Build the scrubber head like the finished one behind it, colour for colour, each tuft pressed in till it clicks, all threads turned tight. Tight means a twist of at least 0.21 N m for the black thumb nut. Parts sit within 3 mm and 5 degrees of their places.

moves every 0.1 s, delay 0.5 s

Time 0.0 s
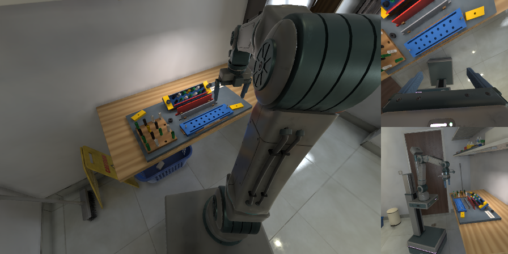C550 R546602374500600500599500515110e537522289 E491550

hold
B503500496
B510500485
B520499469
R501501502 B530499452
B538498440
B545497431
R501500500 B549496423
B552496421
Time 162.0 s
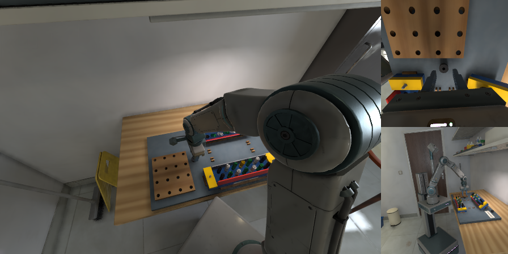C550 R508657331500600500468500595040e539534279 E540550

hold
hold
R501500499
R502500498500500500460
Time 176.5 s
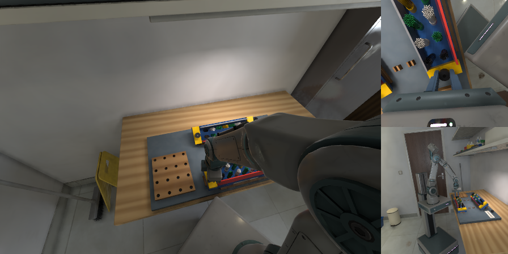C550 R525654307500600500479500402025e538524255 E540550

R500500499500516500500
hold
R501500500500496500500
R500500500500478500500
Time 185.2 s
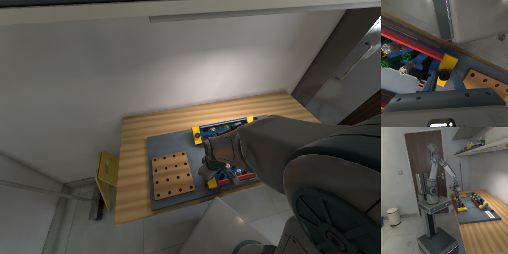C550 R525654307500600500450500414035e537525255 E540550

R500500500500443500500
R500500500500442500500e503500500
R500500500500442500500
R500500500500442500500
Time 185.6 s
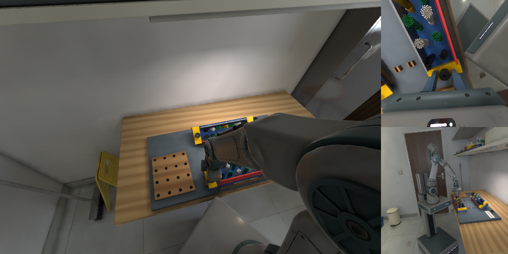C550 R525654307500600500517500401035e539524256 E540550

R501499500500443500500
R500500500500443500500
R500500500500443500500
R500500499500442500500
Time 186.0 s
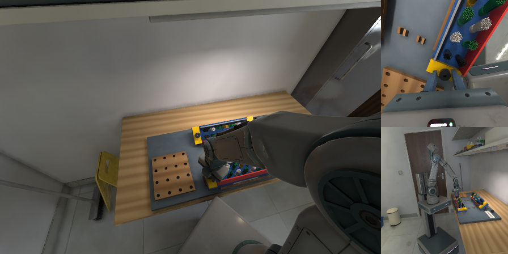C550 R525654307500600500587500451035e541524257 E540550

R501500500499442500500
R501500500500443500500
R500500500500443500500
R500499500500442500500
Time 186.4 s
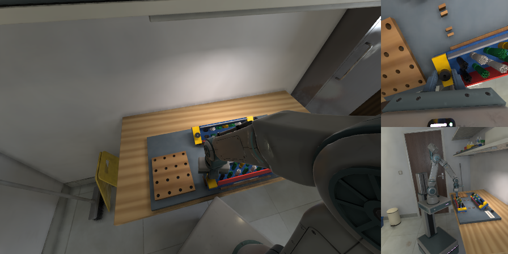C550 R525654307500600500598500518035e544524257 E540550

R500500500500442500500
R500500500500443500500
R500500500500443500500
R501500500500443500500
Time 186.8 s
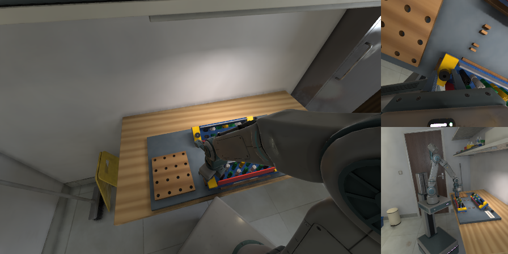C550 R525654307500600500548500588035e546524258 E540550

R501500500500442500500
R500500500500442500500e503500502
R500500499500442500500
R500500500500443500500
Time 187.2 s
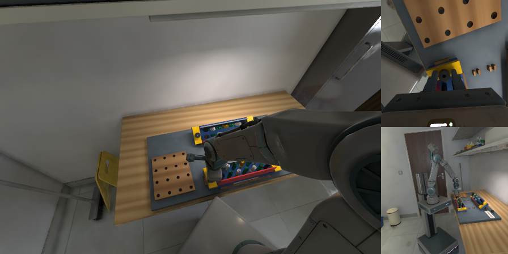C550 R525654307500600500481500598035e548524259 E540550

R501500500500444500500
R500500500500451500500
R500500500500461500500
R500500500500477500500
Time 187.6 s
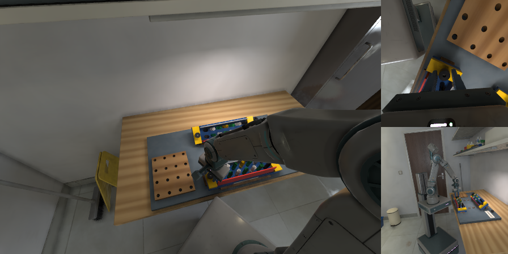C550 R525654307500600500411500546035e550524260 E540550

hold
hold
R500500500500501500465
hold
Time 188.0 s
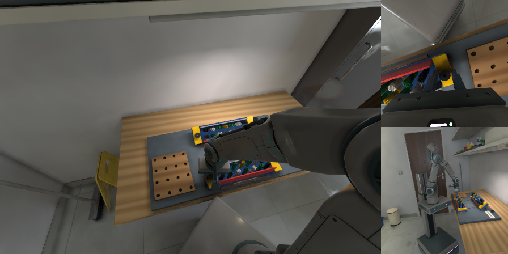C550 R525654307500600500402500480035e553525261 E540550

R500500500500500500500
hold
hold
hold
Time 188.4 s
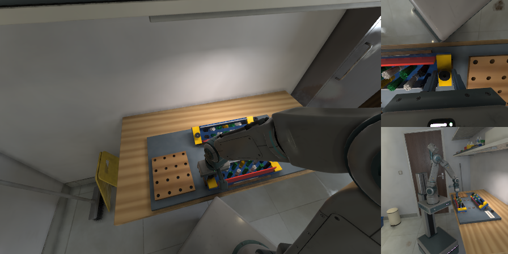C550 R525654307500600500404500473027e553525262 E540550

R500500500500523500500
R500500500500546500500
R500500500500559500500
R500500500500559500500
R500500500500560500500
R500500500500560500500
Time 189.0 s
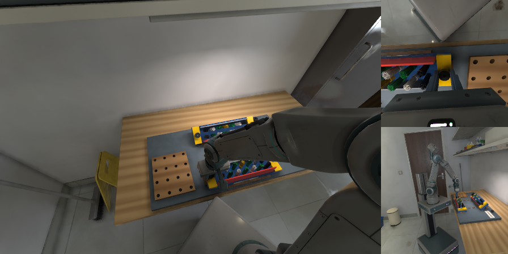C550 R525654307500600500402500482026e553525261 E540550

R499500500500560500500
R499500500500560500500
R499500500500560500500e490499496
R499500500500557500500
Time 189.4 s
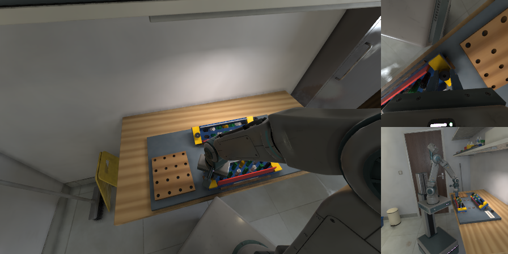C550 R525654307500600500413500550026e550525260 E540550

R499500500500545500500
R499499500500531500500
R499499500500522500500
R499499500500520500500
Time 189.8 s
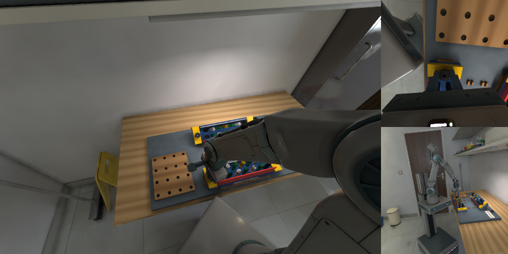C550 R525654307500600500479500598026e547524259 E540550

R499499501500519500500
R499499501500522500500
R499499501500535500500
R499500501500549500500
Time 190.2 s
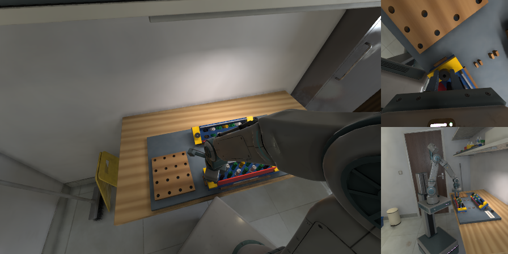C550 R525654307500600500538500593026e546524259 E540550

R499500501500557499500
R499500501500559499500
R499499501500560500500
R499499501501560500500
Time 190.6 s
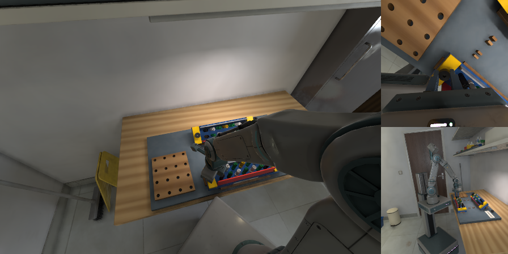C550 R525654307500600500561500579026e545524259 E540550

R499499501501560500500
R499499501501560500500
R500499501500560500500
R500499501500557500500e491500496
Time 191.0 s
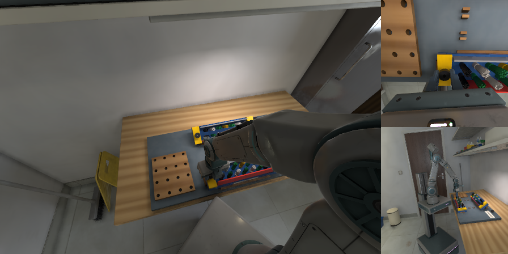C550 R525654307500600499600500503026e543524258 E540550

R500499501500545500500
R500499500500531499500
R500499500500522499500
R500499500500520500500
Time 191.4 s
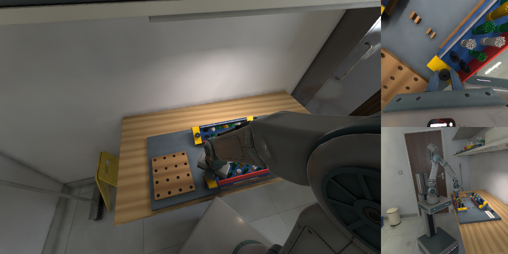C550 R525654307500600500577500436026e541524257 E540550

R500499500500519500500
R500499500500522500500
R500499500500535500500
R500499500500549500500
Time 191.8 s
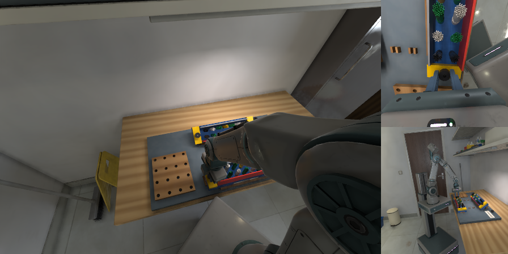C550 R525654307500600500528500404026e538525256 E540550

R500499500500558500500
R500499500500557500500
R499499500500545500500
R499499500500531500500
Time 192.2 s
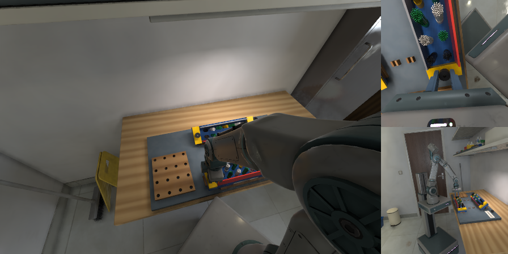C550 R525654307500600500501500400026e537525256 E540550

R499499500500522500500
R499499500500520500500
R499499500500519500500
R499499500500518500500
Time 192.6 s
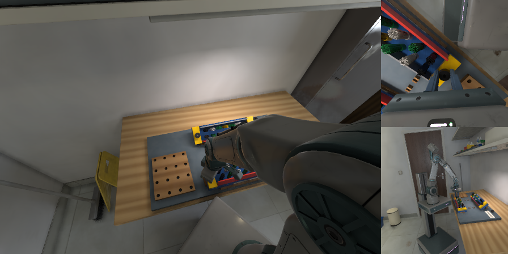C550 R525654307500600500433500426026e535525255 E540550

R499499500500512500500
hold
hold
hold
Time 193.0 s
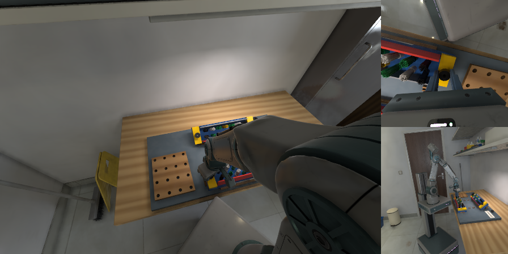C550 R525654307500600500412500452026e533525254 E540550

R499499500500499500510
R499499500500499500509
hold
hold
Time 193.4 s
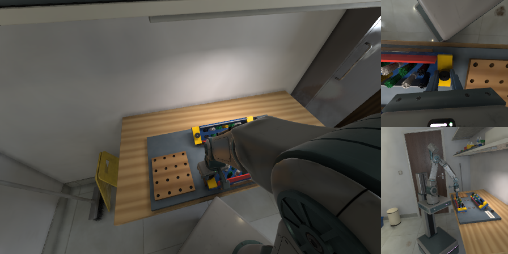C550 R525654307500600500406500465026e533525254 E540550

R501500500500488500500
R501500500500468500500
R501500500500451500500
R500500500500445500500
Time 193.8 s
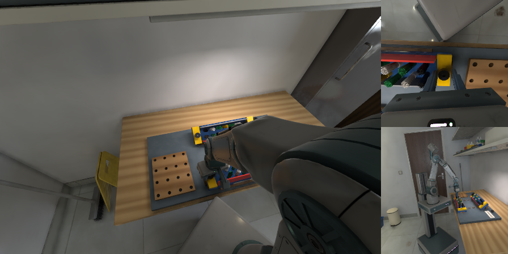C550 R525654307500600500407500464035e533525254 E540550

R500500499500444500500
R500500499500444500500
R500500500500444500500
R500500500500444500500
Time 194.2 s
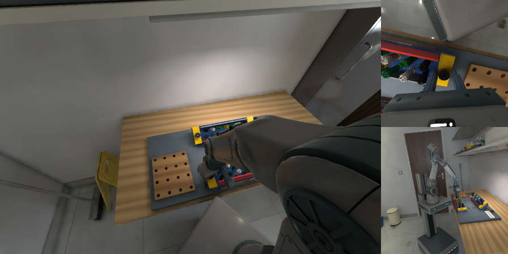C550 R525654307500600500433500426035e535525255 E540550

R500500500500449500500
R501500500500456500500
R500500500499469500500
hold
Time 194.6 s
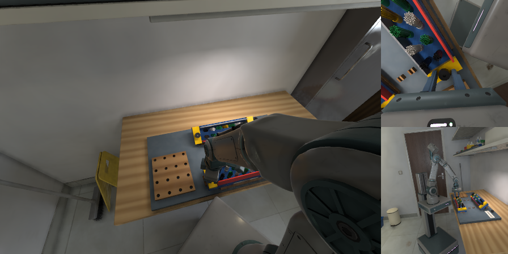C550 R525654307500600500494500400035e538525256 E540550

R500500500500496500500
hold
R500500499500500500465
hold
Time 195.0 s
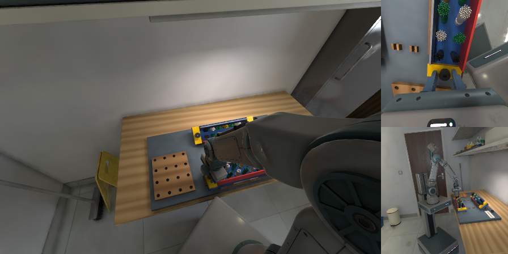C550 R525654307500600500552500415035e540524257 E540550

R500500500
hold
hold
hold
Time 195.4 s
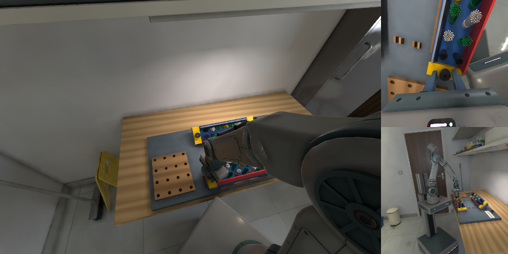C550 R525654307500600500555500417027e540524257 E540550

R500500501500520500500e495500497
R500500501500539500500
R500500501500551500500
R500500500500552500500
R500500500500552500500
R500500500500551500500
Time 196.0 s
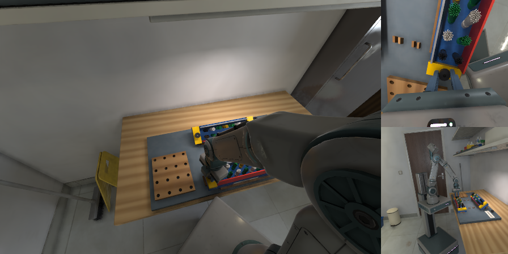C550 R525654307500600500541500409027e540524257 E540550

R500500500500551500500
R500500500500552500500
R500500500500552500500e489501496
R500500500500482500500
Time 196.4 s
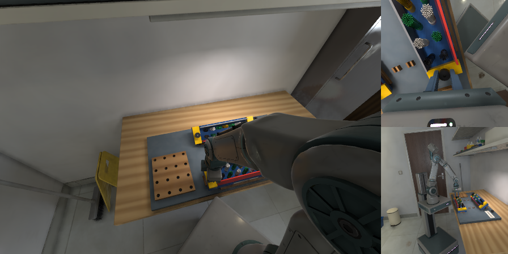C550 R525654307500600500480500402027e537525256 E540550

hold
hold
hold
hold
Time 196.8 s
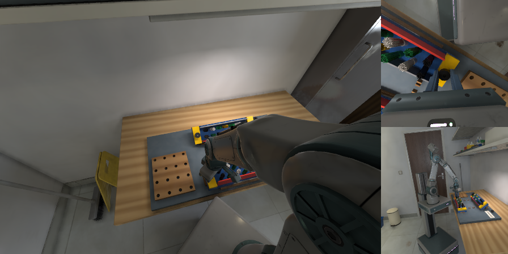C550 R525654307500600500422500438027e534525254 E540550

R500500500500504500500
R500500500500508500500
R500500500500510500500
R500500499500509500500
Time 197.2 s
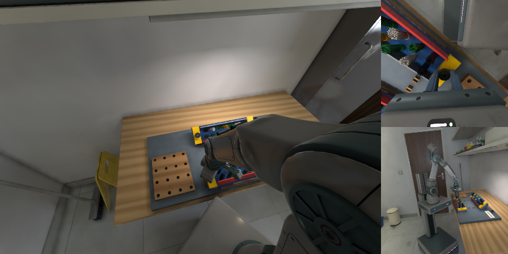C550 R525654307500600500446500416026e535525255 E540550

R500500499500506500500
hold
hold
R500500500500505500500
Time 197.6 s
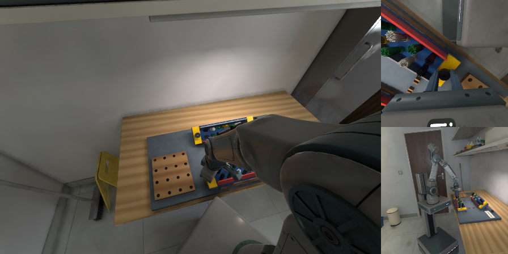C550 R525654307500600500438500421026e535525255 E540550

R500500500500510500500
R500500500500513500500
R500500500500513500500
hold
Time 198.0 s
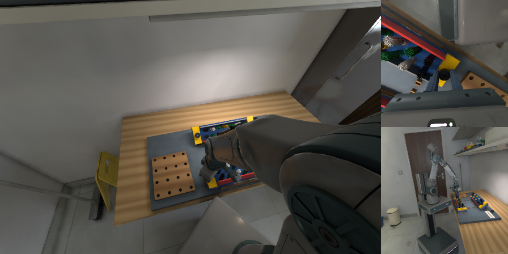C550 R525654307500600500435500424026e535525255 E540550

R500500499500504500500
hold
hold
R500500499500505500500
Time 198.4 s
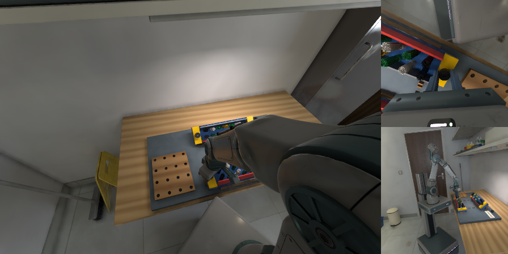C550 R525654307500600500425500433026e534525254 E540550

R500500499500510500500
R500500499500513500500
R499500499499512500500
R499500499499508500500
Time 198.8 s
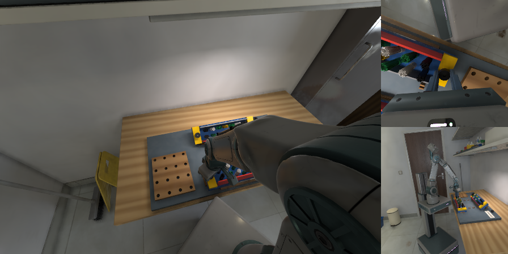C550 R525654307500600500423500436026e534525254 E540550

hold
hold
R500500500500500500500
hold
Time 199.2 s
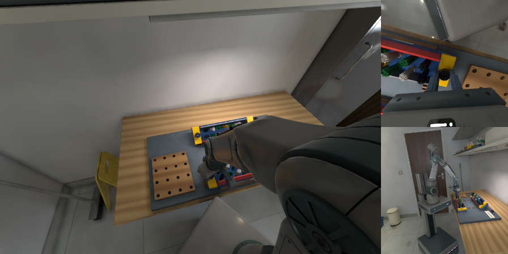C550 R525654307500600500414500449025e533525254 E540550

hold
hold
R500500500500500500513
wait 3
R500499500
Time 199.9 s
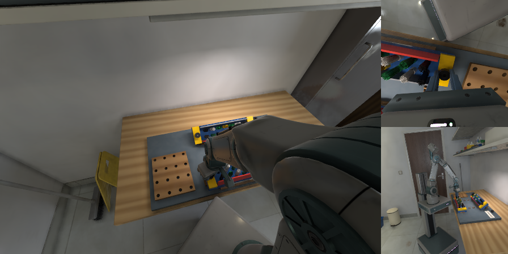C550 R525654307500600500413500450025e533525254 E540550

R500492499
R500482499
R501474500
R503470503
R511474514500492501500
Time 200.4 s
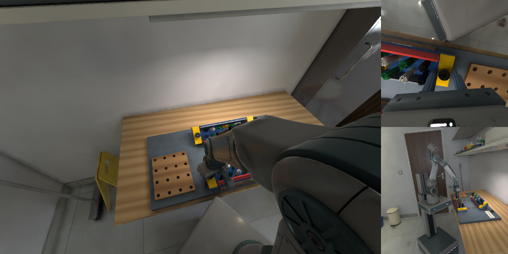C550 R525654307500600500413500450038e533525254 E540550

R522481526500482500500
R532487537500473500500
R536490542500467500500
R539491543500463500500
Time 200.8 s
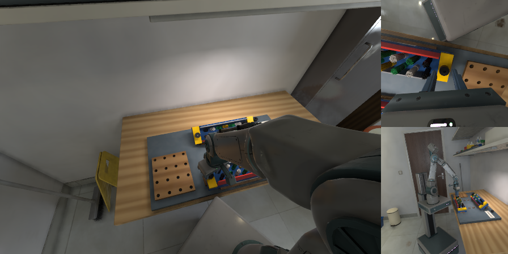C550 R525645307500600500413500450038e540523248 E540550

R539493544500459500500
R539494545500455500500
R539494545501452500503
R539494544501450500500
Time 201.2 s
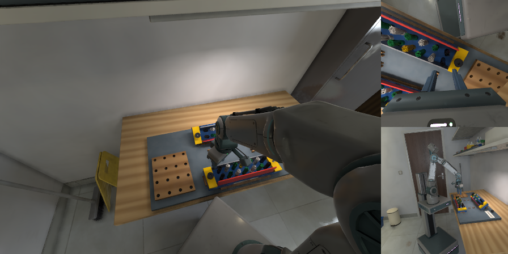C550 R538638322499600500439500421038e541523253 E540550

R538494544501449500500
R538495544500448500500
R539496545500448500500
R539497544501448500500e520520536
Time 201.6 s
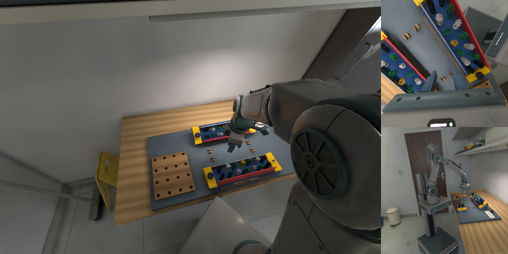C550 R552636338500600499488499401041e541527266 E540550

R539499544501448500500
R538500544501448500500
R539502545500450499500
R539505544501453500500
